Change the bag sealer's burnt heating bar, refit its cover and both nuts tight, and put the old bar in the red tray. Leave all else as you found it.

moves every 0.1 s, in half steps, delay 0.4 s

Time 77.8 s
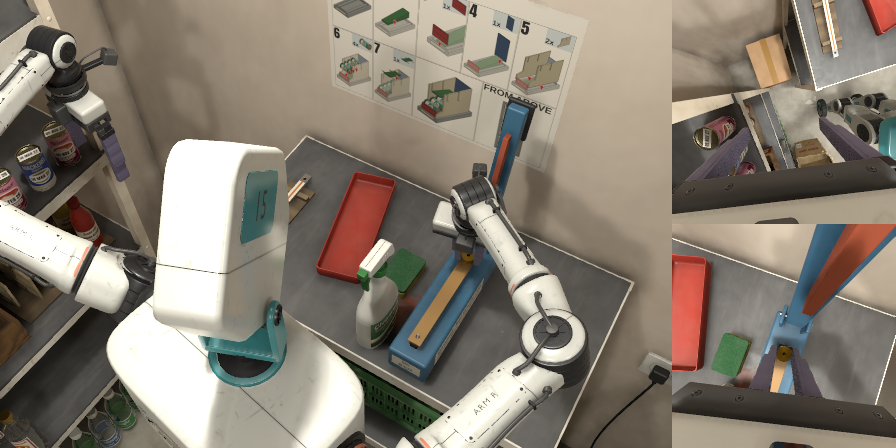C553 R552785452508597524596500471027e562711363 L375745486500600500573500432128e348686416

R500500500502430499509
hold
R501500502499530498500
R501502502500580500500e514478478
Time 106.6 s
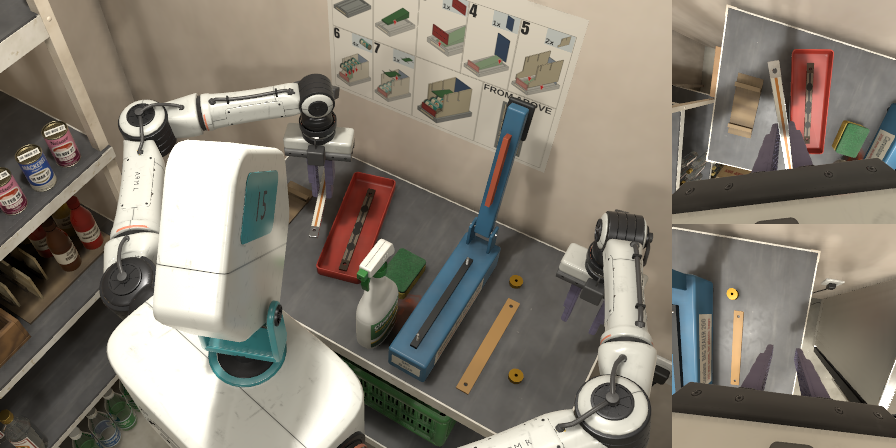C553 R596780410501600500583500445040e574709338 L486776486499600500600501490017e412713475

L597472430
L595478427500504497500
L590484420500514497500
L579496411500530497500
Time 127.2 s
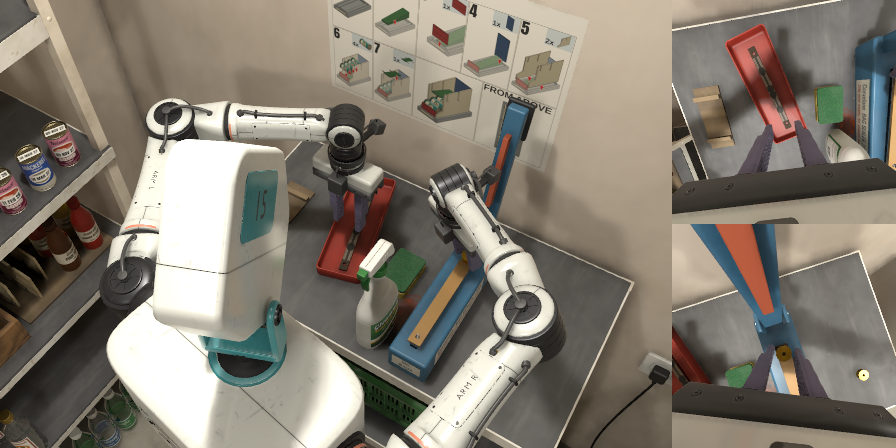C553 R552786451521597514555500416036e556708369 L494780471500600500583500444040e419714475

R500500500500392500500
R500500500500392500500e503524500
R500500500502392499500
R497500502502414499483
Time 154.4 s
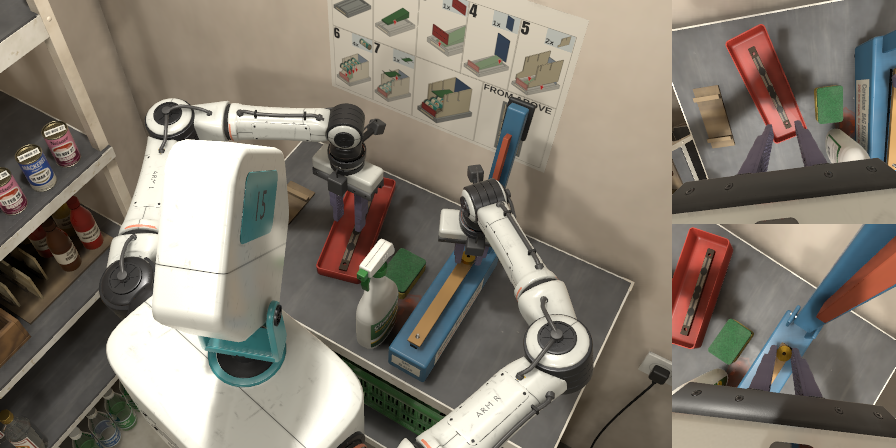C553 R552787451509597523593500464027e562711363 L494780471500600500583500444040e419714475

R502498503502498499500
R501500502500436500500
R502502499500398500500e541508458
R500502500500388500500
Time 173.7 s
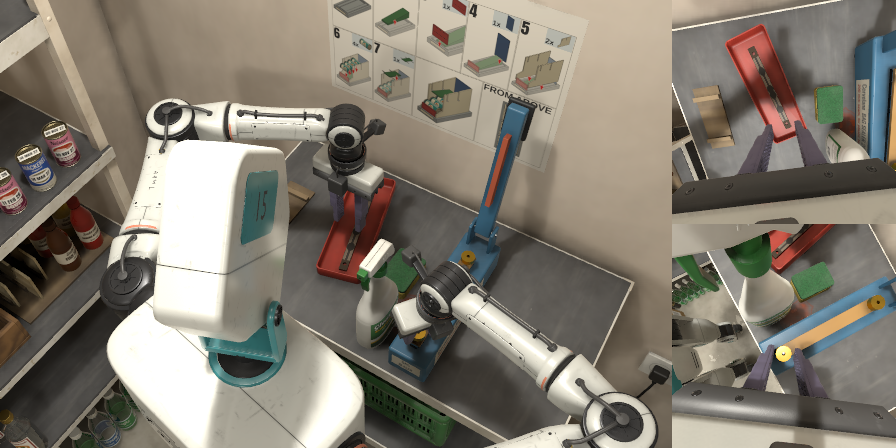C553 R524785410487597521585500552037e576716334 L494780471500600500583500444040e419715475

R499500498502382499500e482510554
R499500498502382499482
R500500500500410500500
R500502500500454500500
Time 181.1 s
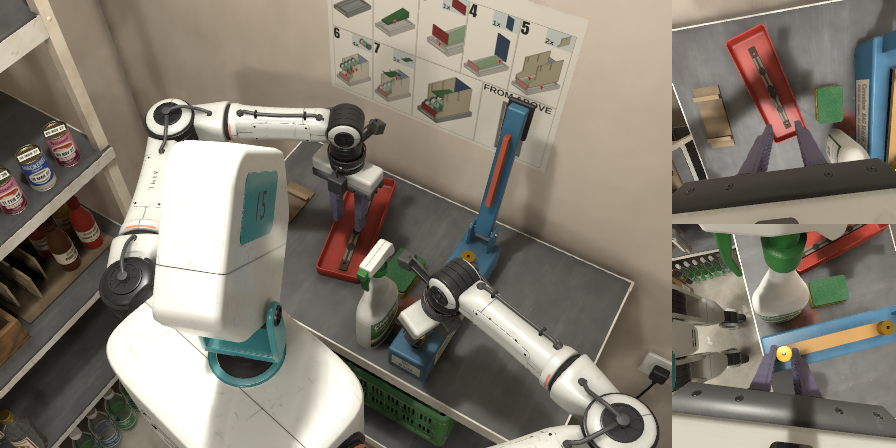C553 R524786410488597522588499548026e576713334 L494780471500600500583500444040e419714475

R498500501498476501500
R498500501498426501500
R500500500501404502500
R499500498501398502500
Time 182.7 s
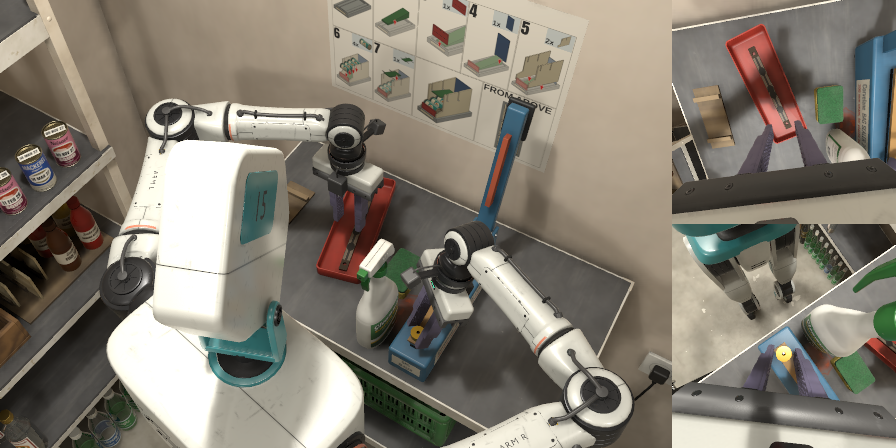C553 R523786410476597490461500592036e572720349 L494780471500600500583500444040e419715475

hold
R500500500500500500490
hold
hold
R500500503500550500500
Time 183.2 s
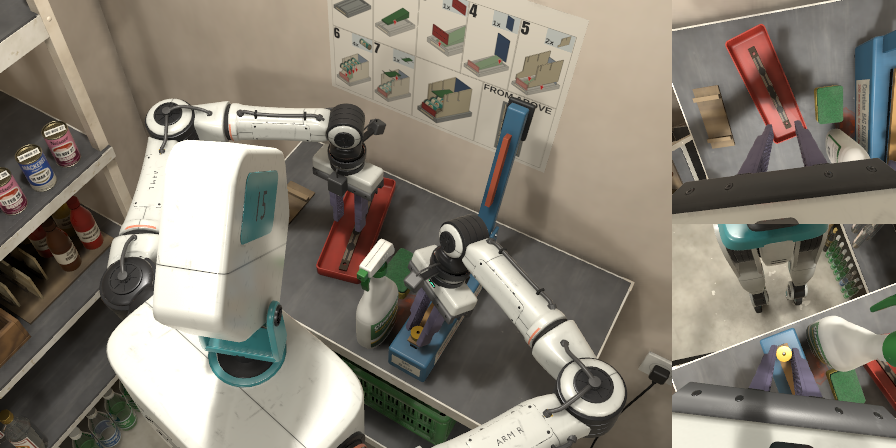C553 R524786409478597489454500589027e571719349 L494780471500600500583500444040e419715475

R500502503500600500500e521492448
R500500503500618500500
R501500502500618500500
R501500502500612503500e510480459
R501500502500608503500
R501500502498606501500
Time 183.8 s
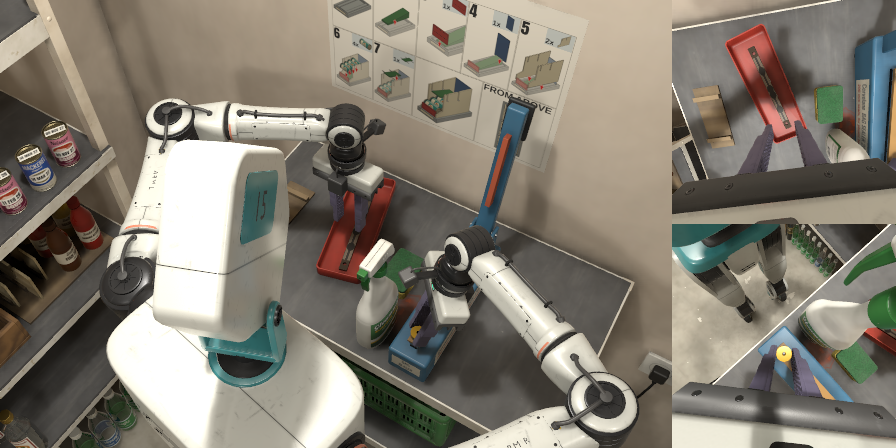C553 R524786410476597503512500599026e575718341 L494780471500600500583500444040e419714475

R501500502498604501500
R501500502498604501500e493476515
R500500500498604501500
R500500500501592502510
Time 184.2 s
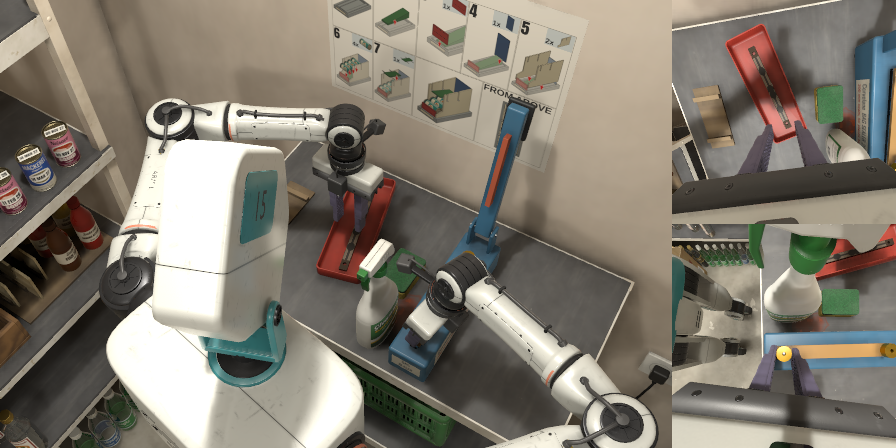C553 R524786410486597521581500558026e576714334 L494780471500600500583500444040e419714475

R500500500501556502500
R500500500498510501500
R498500501498456501500e508504480
R498500501500414500500
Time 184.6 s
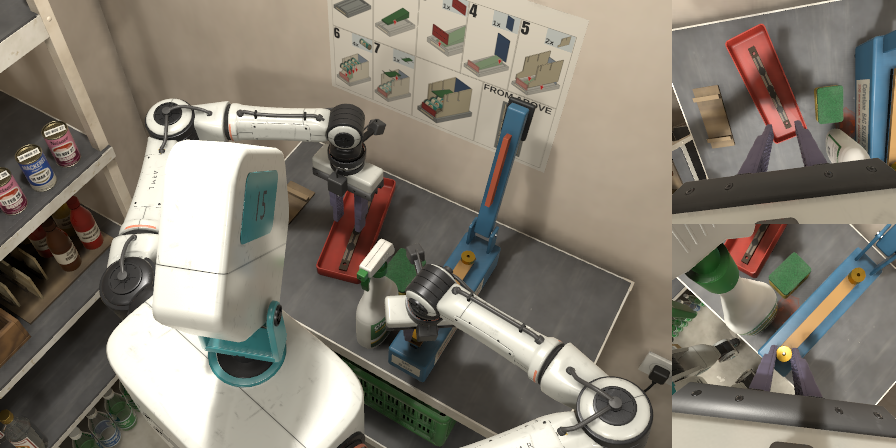C553 R524786410502597525600500494026e574710338 L494780471500600500583500444040e419715475

R499500498500398500500
R499500498500398500500
R500502500500396500500e505520494
R500502500500394500500
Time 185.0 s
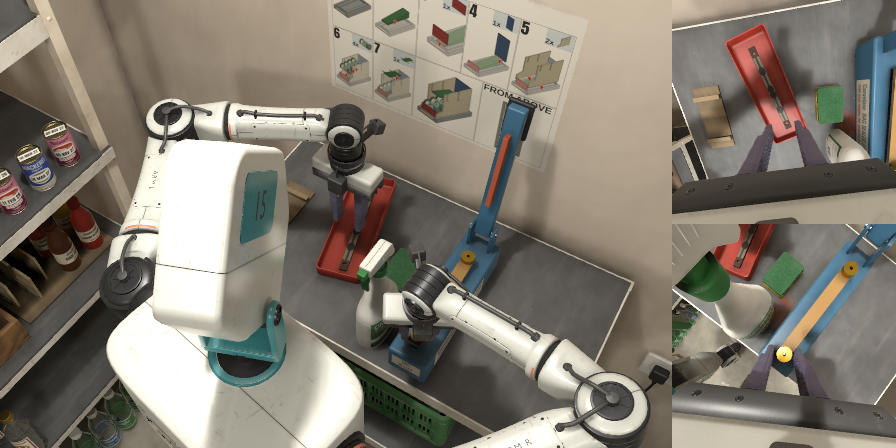C553 R524786410497597525599500512036e575710337 L494780471500600500583500444040e419715475

R500500500502390499500
R499500498502386499500e491516536
R499500498502382499500
R499500498502382499500e479508560
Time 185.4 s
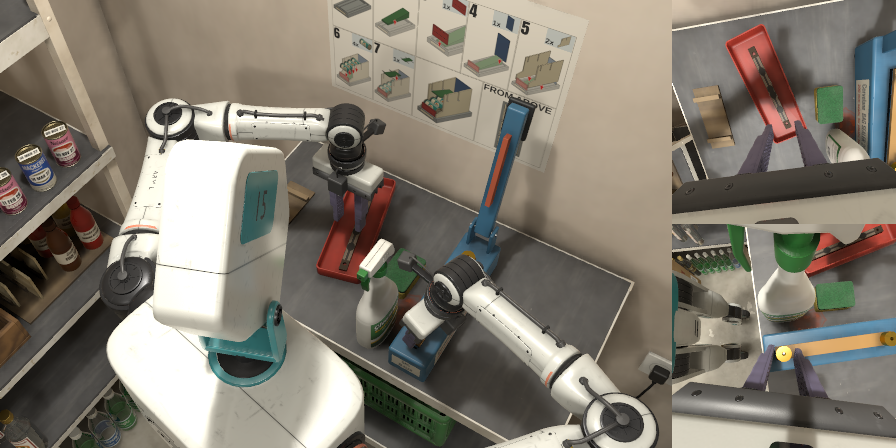C553 R524786410482597517569500572036e576714334 L494780471500600500583500444040e419714475

R500500500500402500482
R500500500500444500500
R500502500502502499500
R500500503502566499500
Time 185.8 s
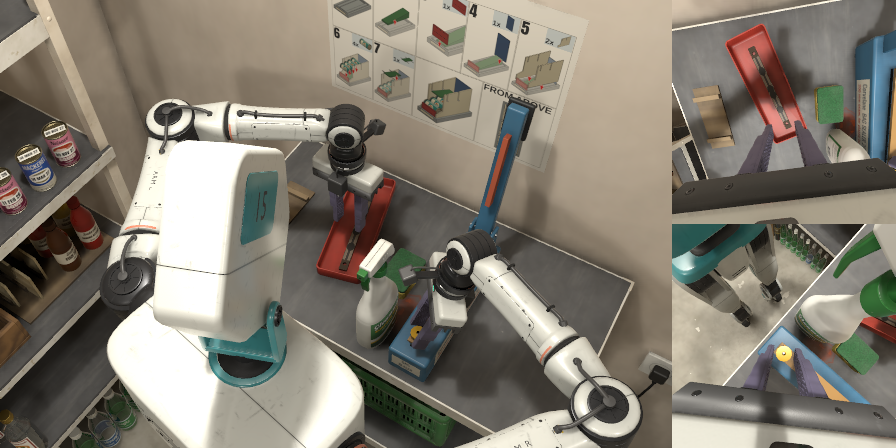C553 R524786410475597495478500598036e573718345 L494780471500600500583500444040e419715475

R500500503502604499500e520486446
R501500502500616500500
R501500502500616500500
R501500502500612500500e507478465
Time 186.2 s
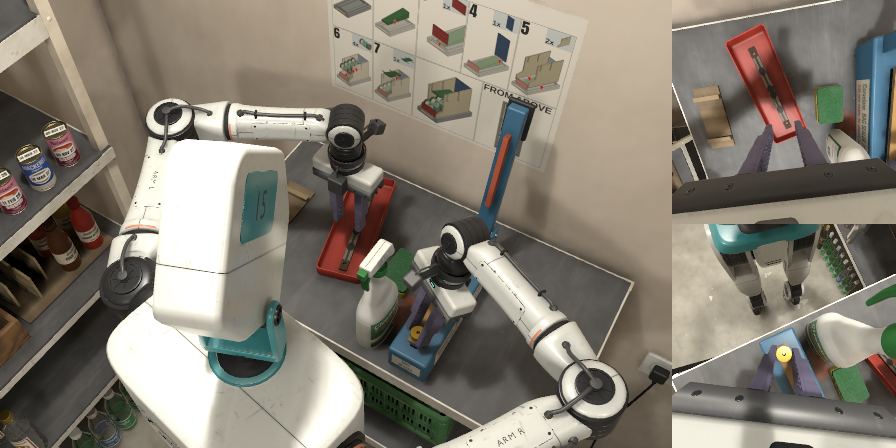C553 R524786409476597494477500597027e573719346 L494780471500600500583500444040e419714475

R501500502500608503500
R501500502500606503500
R500500500498604501500e494478509
R500500500498602501500
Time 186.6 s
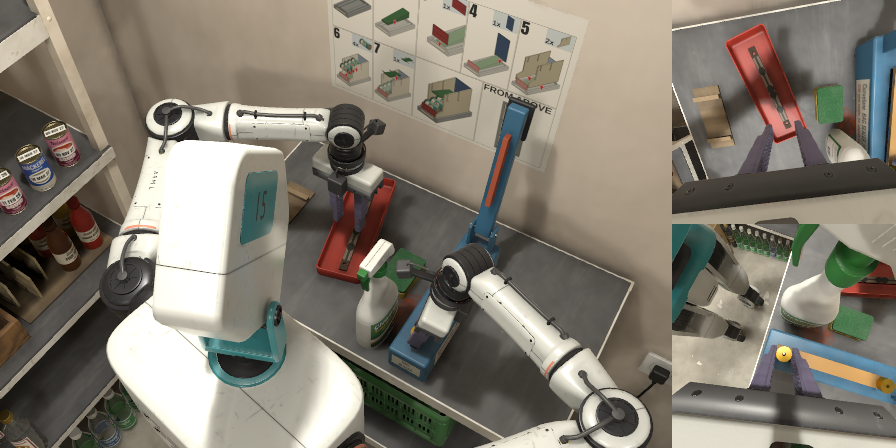C553 R524786410479597513550499586027e576716337 L494780471500600500583500444040e419715475

R500500500500602503510e485472533
R500500500500578503509
R500500500498540501500
R498500501498488501500
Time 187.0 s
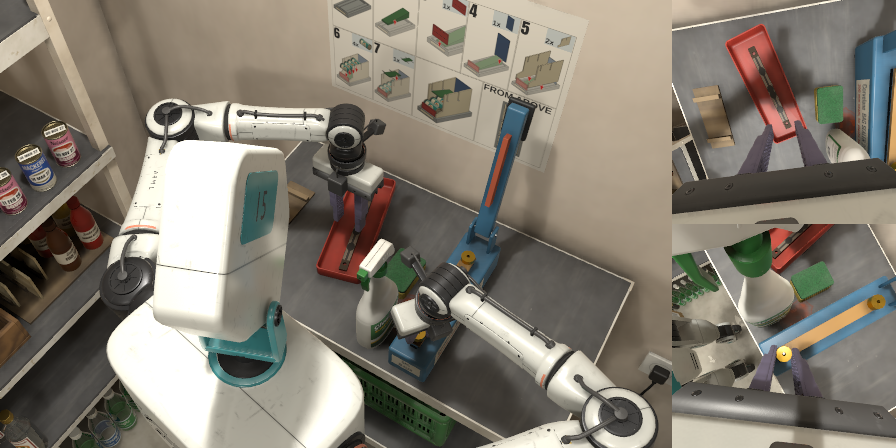C553 R524786410497597525599499515027e575710337 L494780471500600500583500444040e419715475

R497500500498436501500
R499500498501406502500
R500502500501398502500
R500502500500398500500e507516485
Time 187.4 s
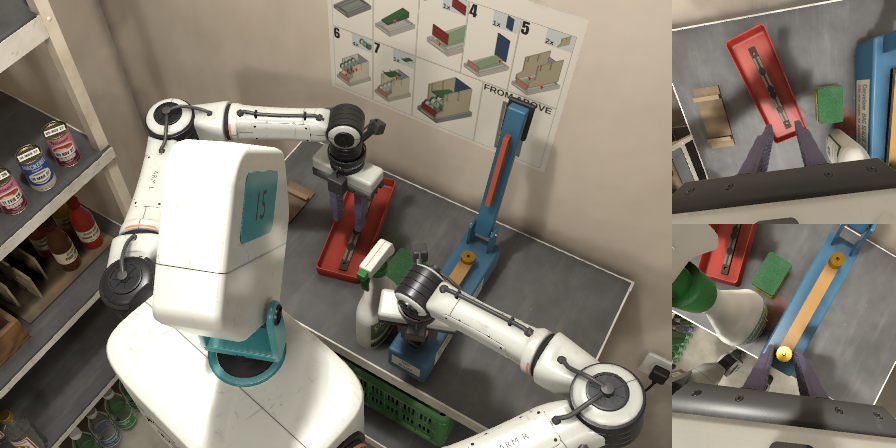C553 R524786410504597525599500485036e573708341 L494780471500600500583500444040e419714475

R498500501502396499500
R500500500502392499500
R500500497500388500500
R499500498502384499500e489514543
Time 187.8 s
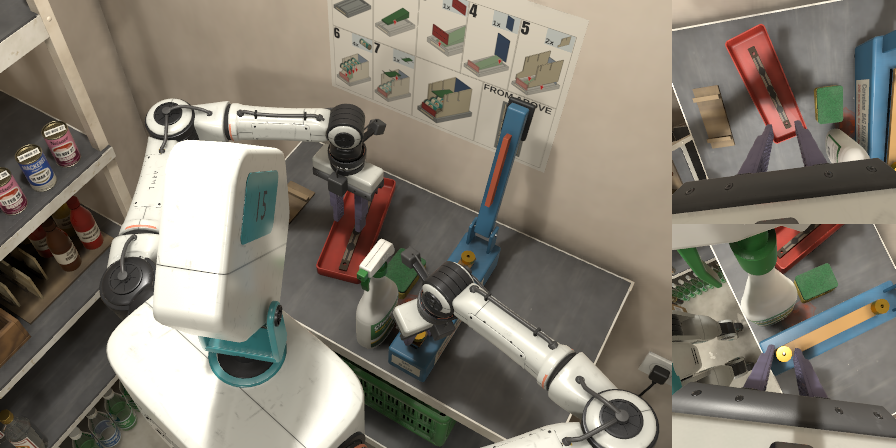C553 R524786410488597522588501547036e576712335 L494780471500600500583500444040e419715475

R499500498502382499500
R499500498500384497483
R500500500502418499500
R500502500502464499500
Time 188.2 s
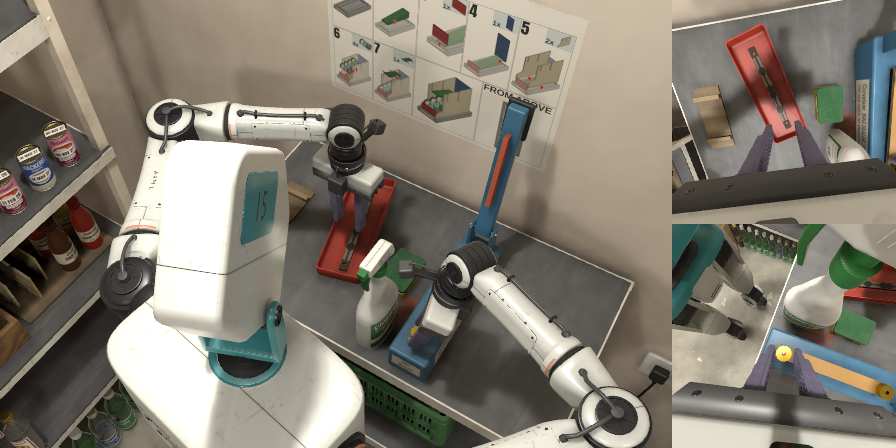C553 R524786410475597506525500597036e576717338 L494780471500600500583500444040e419715475

R502500499502528499500e507492483
R501500502500586500500
R500500503500612500500e521486443
R501500502500618500500
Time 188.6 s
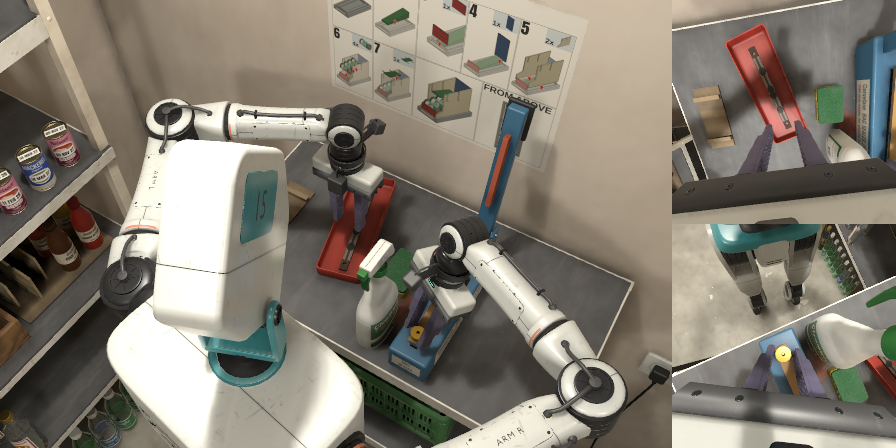C553 R523786410477597489457500590036e572719349 L494780471500600500583500444040e419715475

R501500502501616502500
R501500502501610502500e505478469
R501500502498606501500
R500500500498604501500
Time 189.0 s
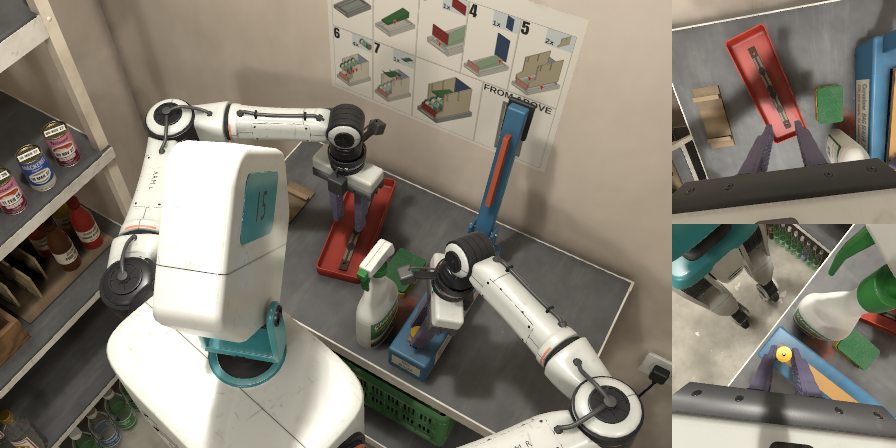C553 R523786410476597507529500596027e575716339 L494780471500600500583500444040e419715475

R500500500498604501500e494474512
R500500500498602501500
R500500500500596503510
R499500498500564503509
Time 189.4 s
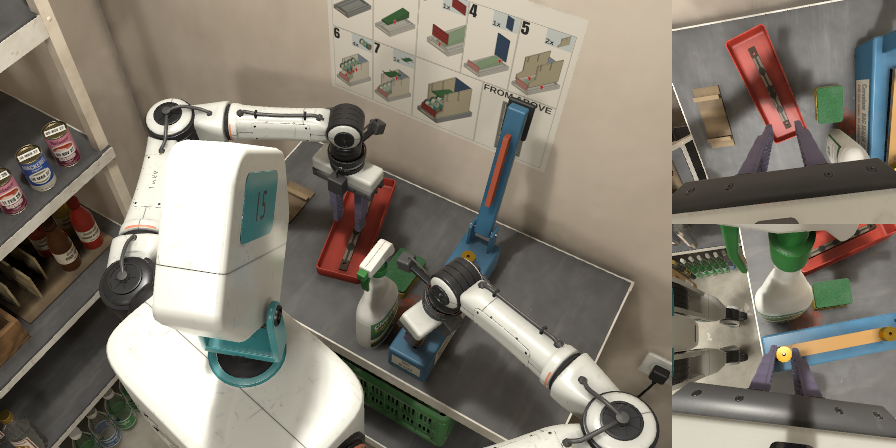C553 R524786410489597523589499545027e576712335 L494780471500600500583500444040e419714475

R499500498500530503500e492488513
hold
hold
R500500500
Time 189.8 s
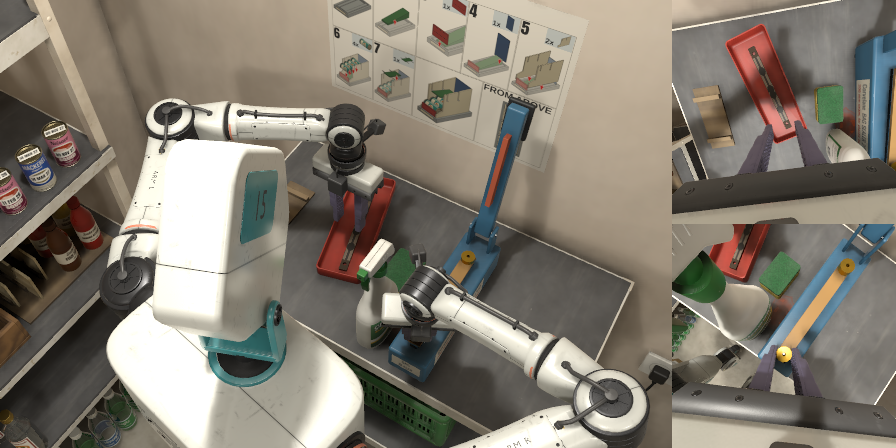C553 R524786410505597525598500481027e573708341 L494780471500600500583500444040e419714475

hold
hold
hold
R500500500499458498500
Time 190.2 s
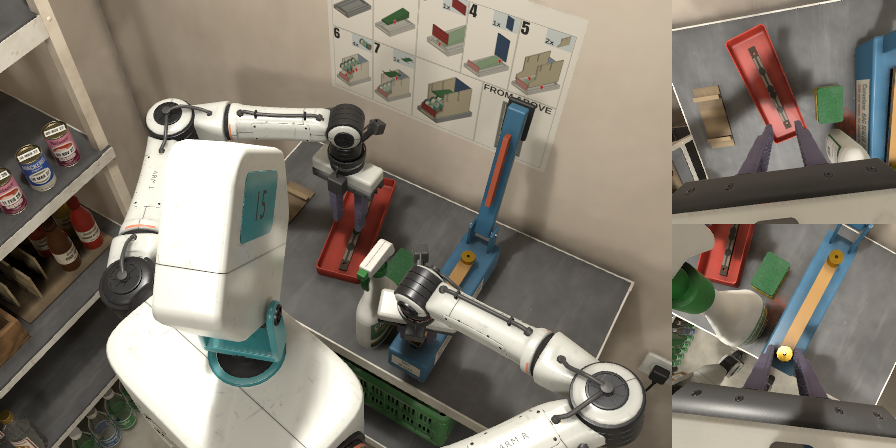C553 R524786410505597525597500477036e573706341 L494780471500600500583500444040e419714475

R500500500499414498500
R500500500500398500500
R500500500501398502500
R498500501502396499500e506520491
R498500501502394499500
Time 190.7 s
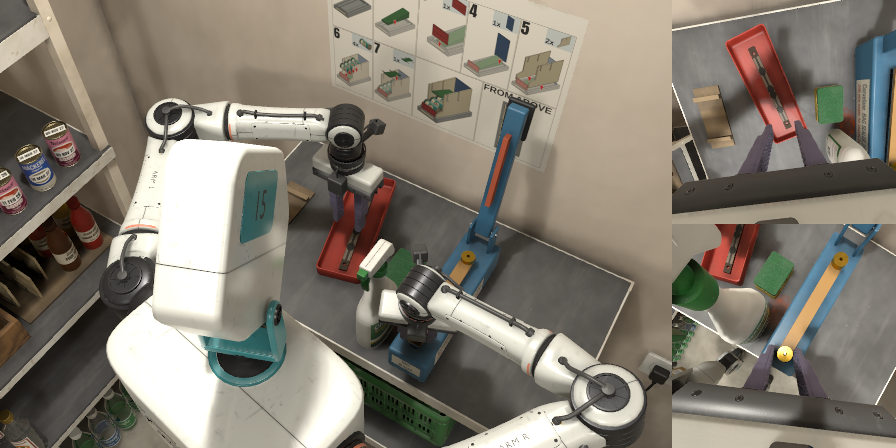C553 R524786410500597525600500499036e574709338 L494780471500600500583500444040e419714475

R500500500502390499500e500540520
R500500497502386499500
R499500498502384499500
R500500500502382499500
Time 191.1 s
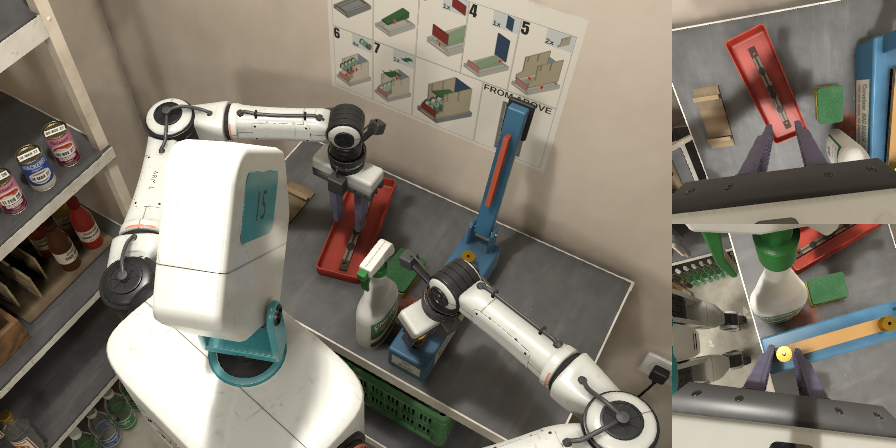C553 R524786410484597520579500562036e576713335 L494780471500600500583500444040e419714475

R500500500502394499483e478502555
R499500498500436500500
R500500500502490499500
R502502499502552499500
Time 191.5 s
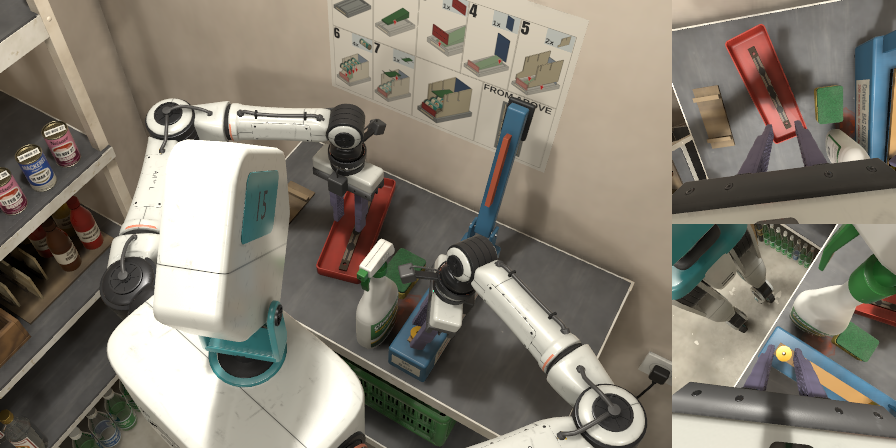C553 R524786410474597499494499600036e574721345 L494780471500600500583500444040e419714475

R500500503500598500500
R500500503500616500500e519486444
R501500502500618500500
R501500502498612501490
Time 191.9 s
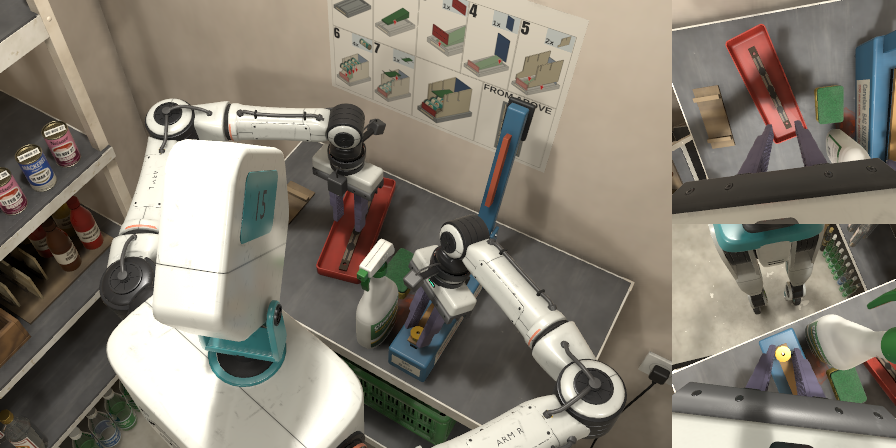C553 R523786409476597491464500593027e573720346 L494780471500600500583500444040e419715475

R501500502498608501500
R501500502498606501500e502478489
R500500500498604501500
R500500500500602503500
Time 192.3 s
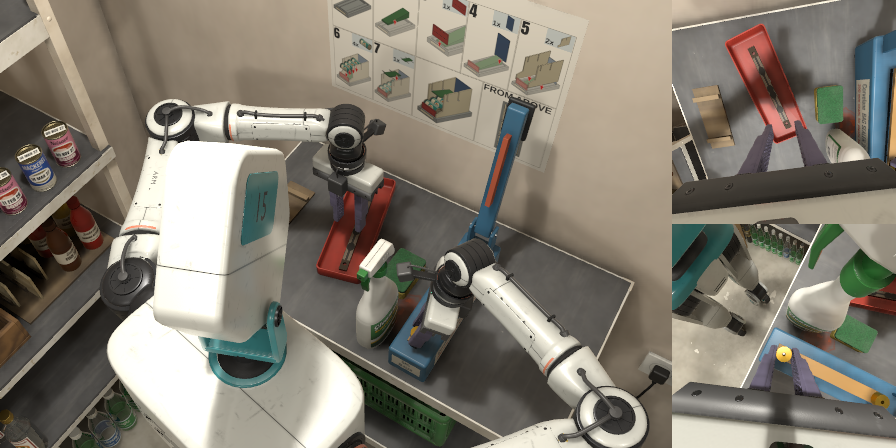C553 R524786410478597512547499588026e576718336 L494780471500600500583500444040e419715475

R500500500500602503500e486478532
R500500500500586503510
R499500498500550503500
R497500500500500503500
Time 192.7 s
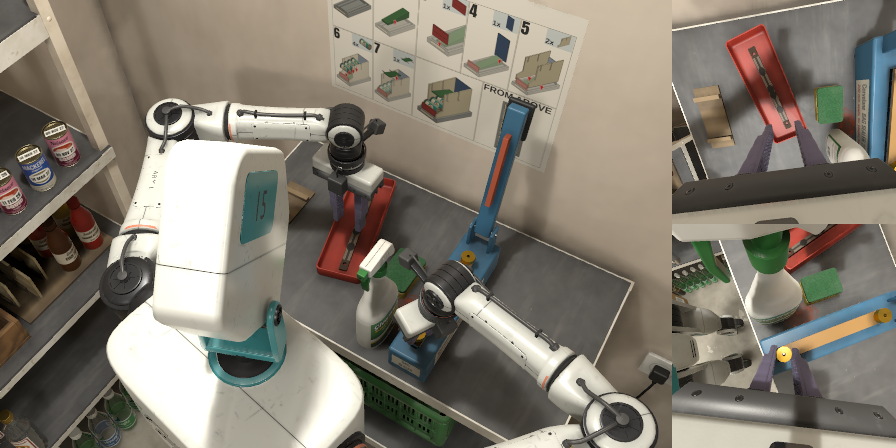C553 R524786410493597524596499528026e576713336 L494780471500600500583500444040e419714475

R497500500498444501500
R500500500500410500500
R500500500501398502500
R500500500500396500500e509518479
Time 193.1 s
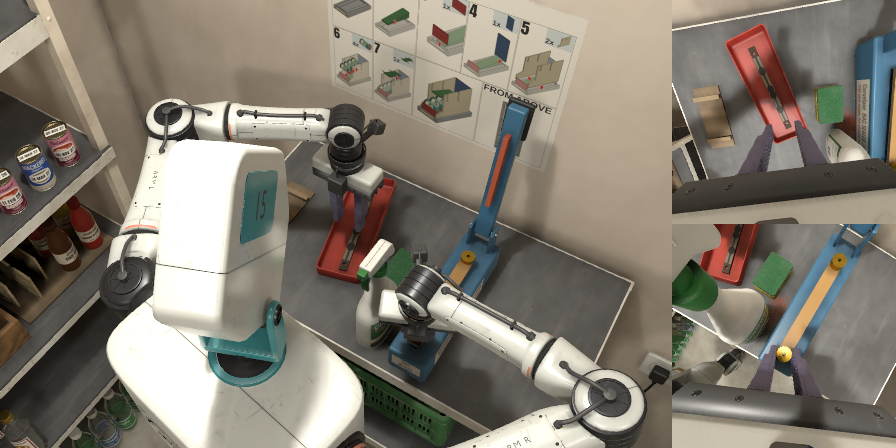C553 R524786410506597525598500479026e574711341 L494780471500600500583500444040e419715475

R499500498500396500500
R498500501500394500500
R500502500502390499500e492512530
R499502498502384499500
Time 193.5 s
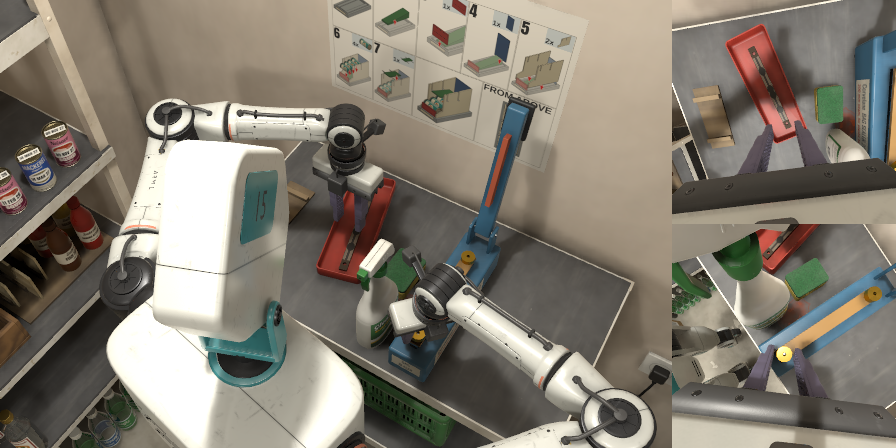C553 R524786410489597523590500544036e576715334 L494780471500600500583500444040e419714475

R499500498502382499500
R499500498502382499483
R500500500502410499500e481502546
R500500500500454500500
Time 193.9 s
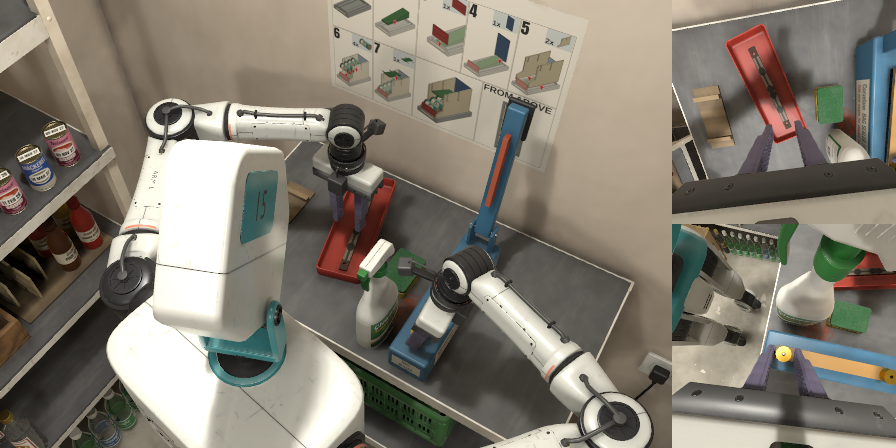C553 R524786410476597507529500596036e575719340 L494780471500600500583500444040e419715475

R502500499500516500500
R500500500502576499500
R500500503502608499500e522488442
R500500503501616502500
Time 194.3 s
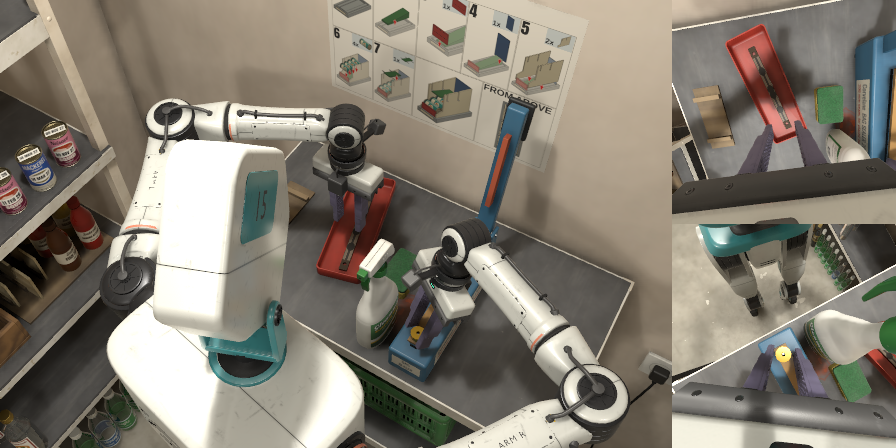C553 R523786410477597489457500590036e571720349 L494780471500600500583500444040e419715475

R500500503501616502500
R500500503500612503490e507482468
R500500503500606503500
R500500500498604501500
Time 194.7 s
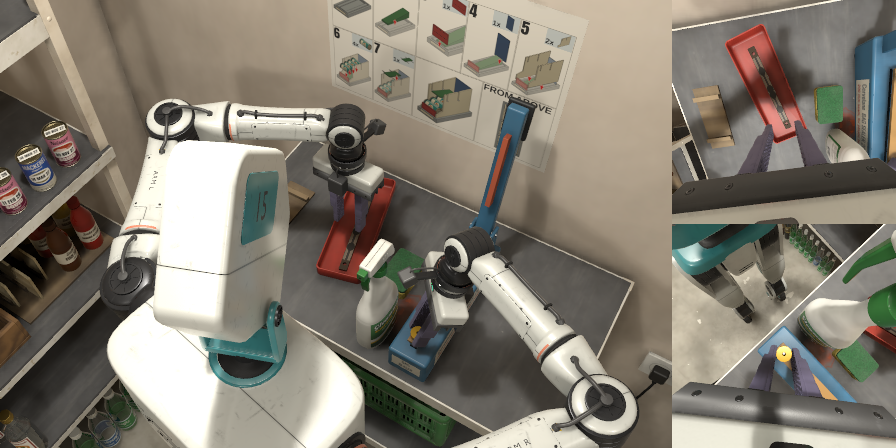C553 R524786409475597501502500600026e574719342 L494780471500600500583500444040e419715475

R500500500498604501500e494476512
R500500500500602503500
R500500500500600503510
R498500501500572503500
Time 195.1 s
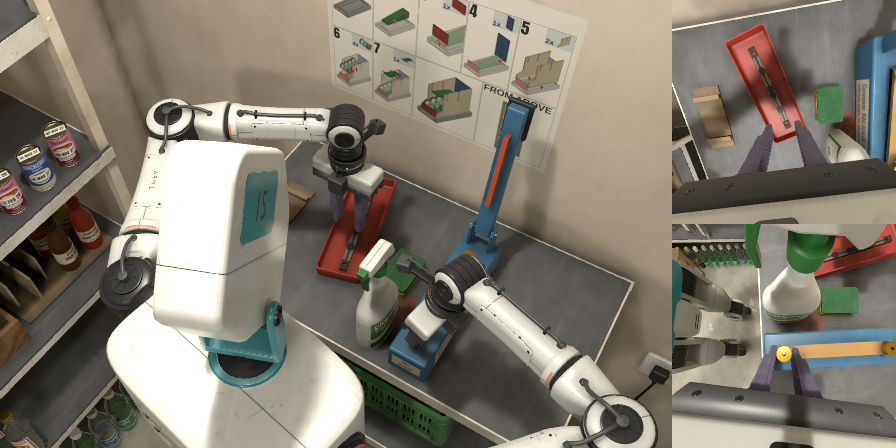C553 R524786410486597521583499556026e576714335 L494780471500600500583500444040e419715475

R498500501500532503500
R497500500500476503500e503500488
R497500500498426501500
R500500500500404500500
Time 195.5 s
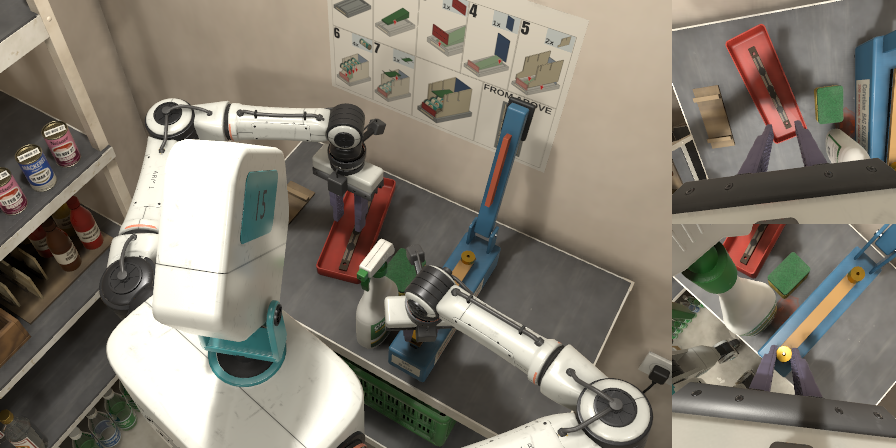C553 R524786410504597525599500486026e574711341 L494780471500600500583500444040e419714475

R500502500501398502500
R500502500500396500500
R500500500500394500500e501516504
R499500498500392500500
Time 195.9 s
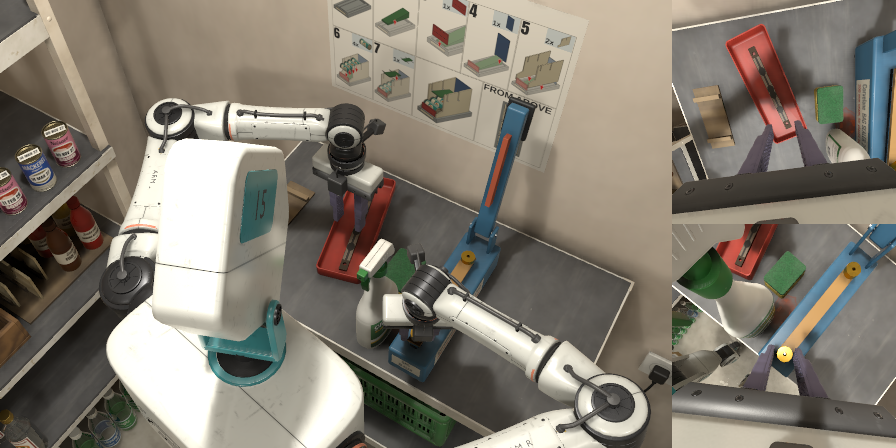C553 R524786410497597525599500515036e575712336 L494780471500600500583500444040e419714475

R500500500502388499500
R499500498502384499500e487516547
R499500498502382499500
R500500500502390499483e478502555
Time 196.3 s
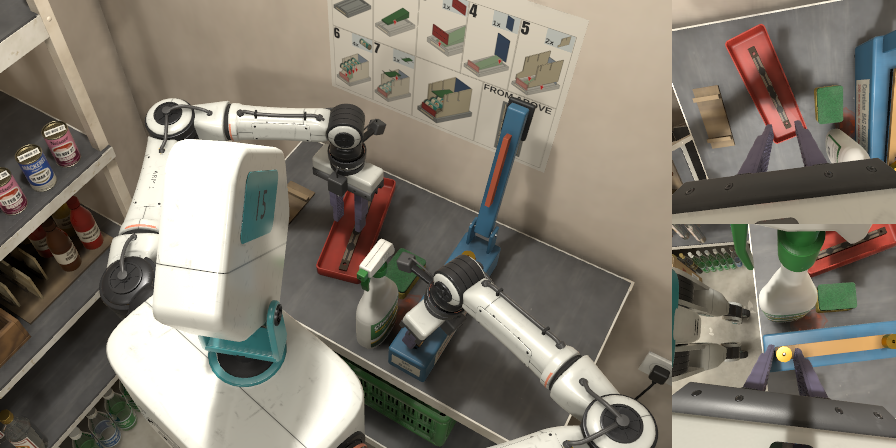C553 R524787410479597515559500580036e576717336 L494780471500600500583500444040e419714475

R500500500502428499500
R500500500500468500500
R500500500500490500500
hold
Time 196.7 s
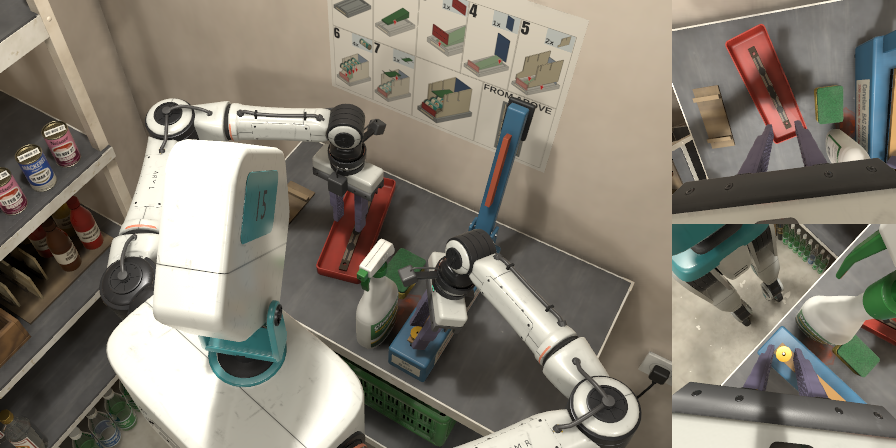C553 R523786410475597494477500597036e572720347 L494780471500600500583500444040e419715475

hold
hold
R500500503503500500490
hold
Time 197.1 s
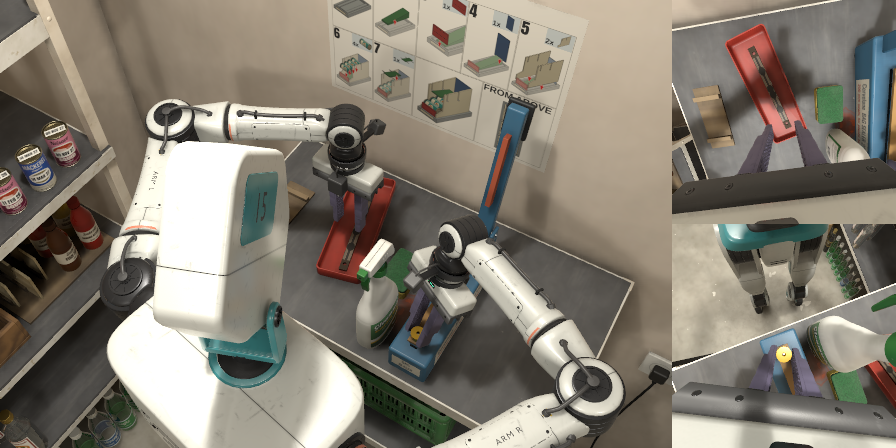C553 R523787409477597488454500589027e571720350 L494780471500600500583500444040e419715475

hold
R501500504502550499500
R501500504502600499500
R502500503501618502500e523488436
R502500503501620502500
R502500503500616500500
R501500502500610500500e506478471
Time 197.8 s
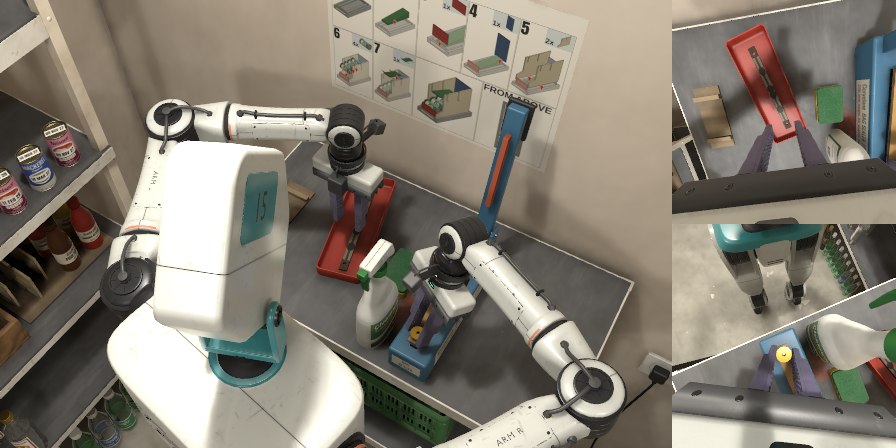C553 R523787409477597491467500594027e572720348 L494780471500600500583500444040e419715475

R501500502500606500500
R503500500498604501500
R502500499500602503500
R502500499500602503500e489476525
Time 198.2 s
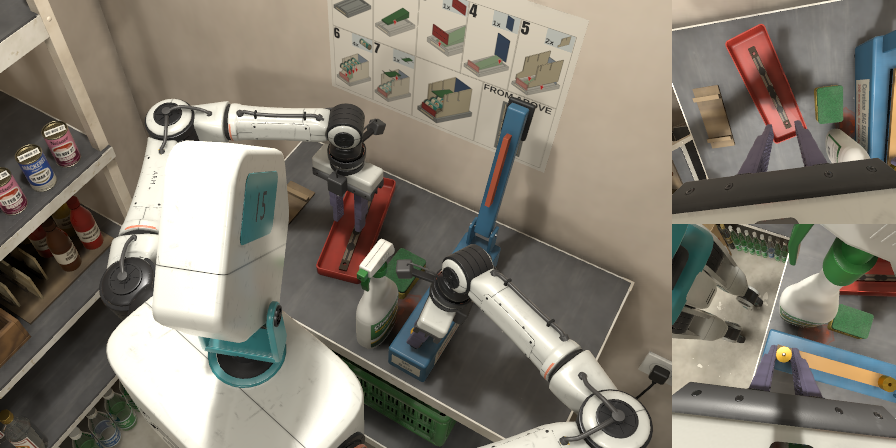C553 R523787410479597513552500585027e576717336 L494780471500600500583500444040e419715475

R500500500500592503510
R499500498498556501509
R499500498498510501500
R499500498500456503500
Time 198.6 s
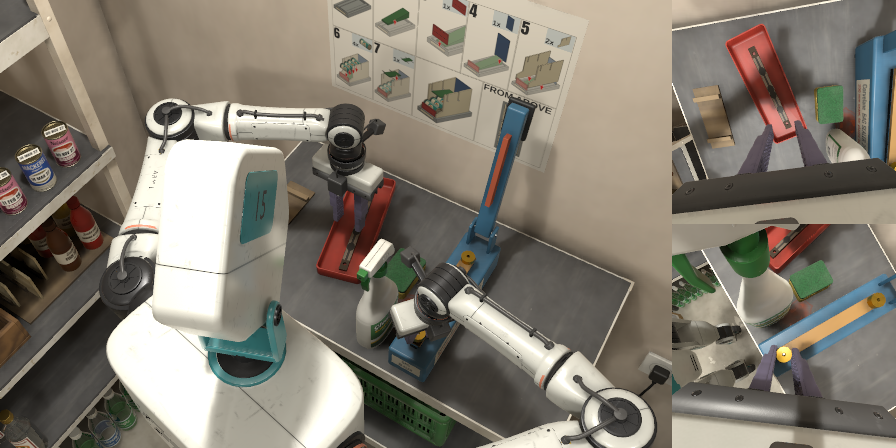C553 R524787410497597525599500513027e575711338 L494780471500600500583500444040e419715475

R500500500501416502500
R500500500500400500500e511516470
R498500501500396500500
R497500500500394500500
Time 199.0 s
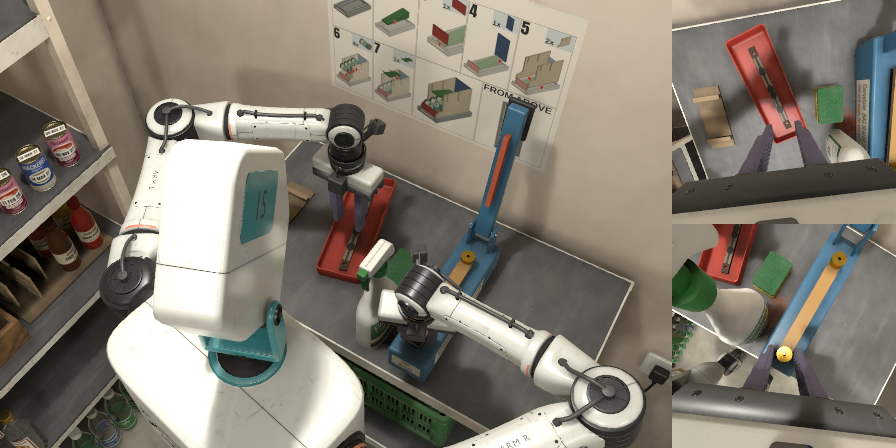C553 R524787410505597525598500481037e573709341 L494780471500600500583500444040e419715475

R499500498502394499500
R500500500502392499500e494514526
R500500500502386499500
R499500498502382499500
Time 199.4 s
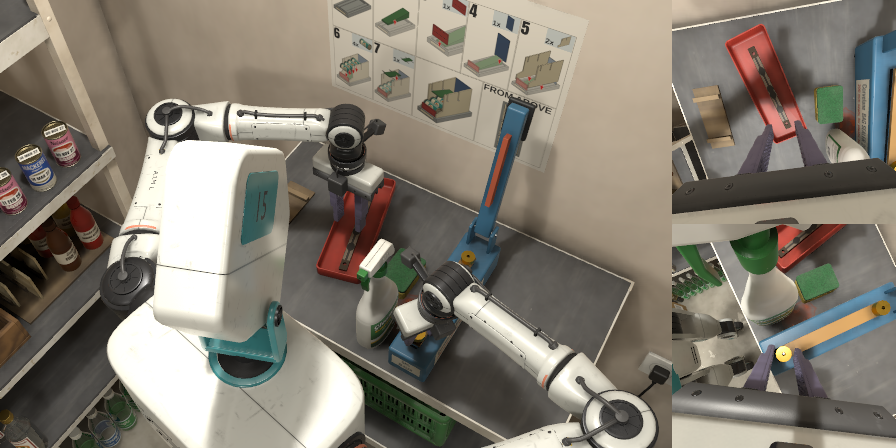C553 R524787410485597520582501557036e576715335 L494780471500600500583500444040e419715475

R499500498502382499500e479510560
R500502500502402499483
R500500500502444499500
R500500500500500500500
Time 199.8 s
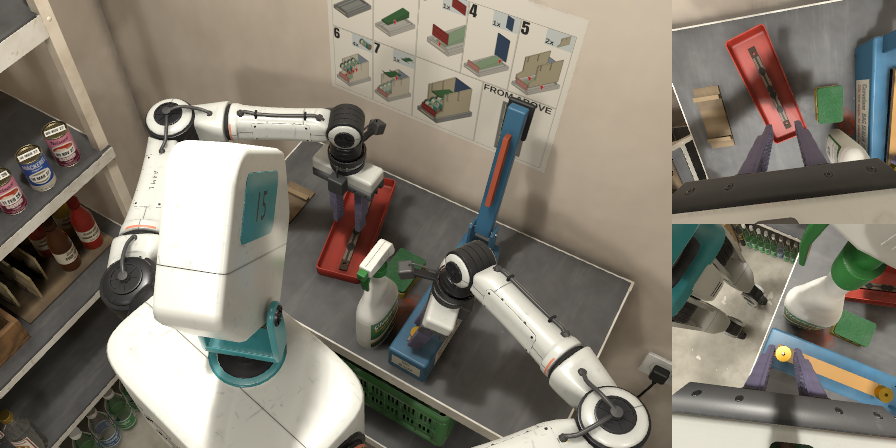C553 R524786410475597503512500599036e574719342 L494780471500600500583500444040e419715475

R502500499500558500500e512492472
R500500503502594499500
R500500503500606500500
R500500503501606502500e513486453
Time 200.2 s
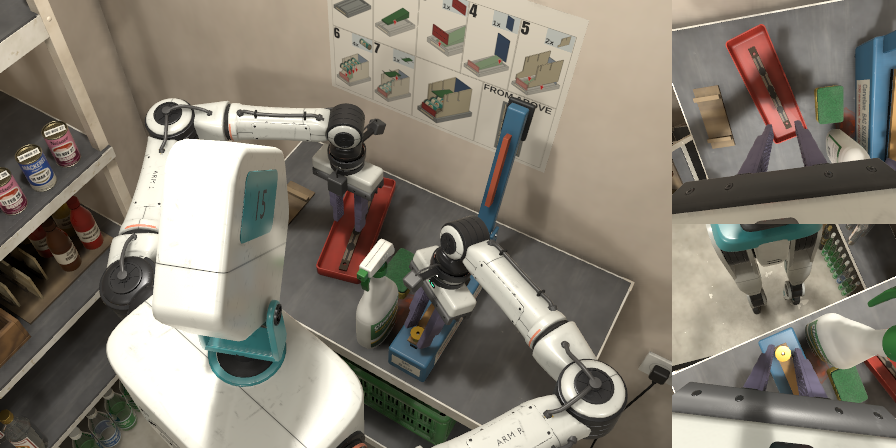C553 R523786410477597489456499590036e572720349 L494780471500600500583500444040e419714475

R500500503501606502500
R500500503500606500500
R501500502498604501500e501478487
R503500500500602503500
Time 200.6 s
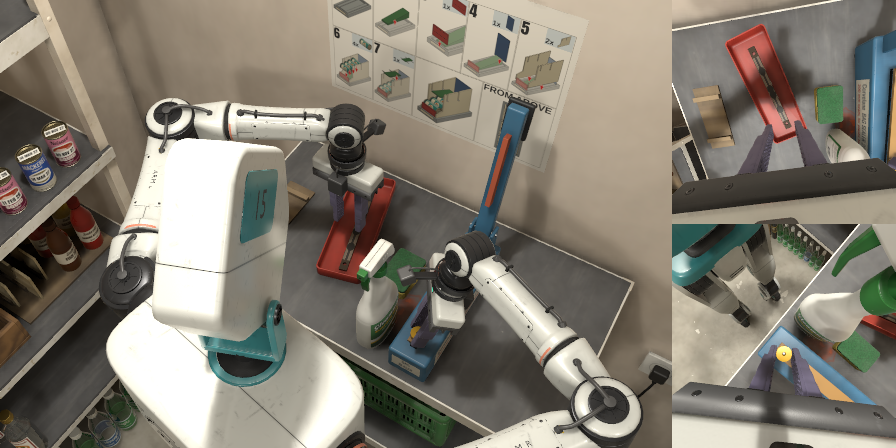C553 R524786410476597506524500597027e576717338 L494780471500600500583500444040e419714475

R502500499500604503490
R500500500500592503500e491478521
R500500500497554502500
hold
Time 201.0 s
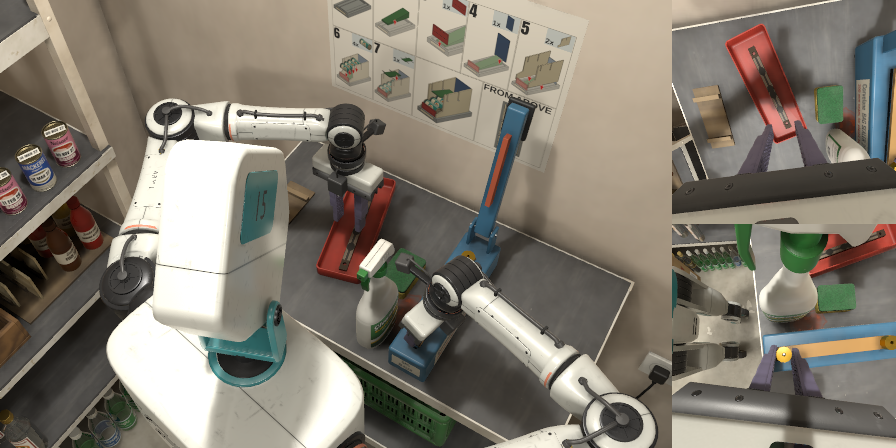C553 R524787410487597522585499553027e576713335 L494780471500600500583500444040e419714475

hold
hold
hold
R499500498501530502500
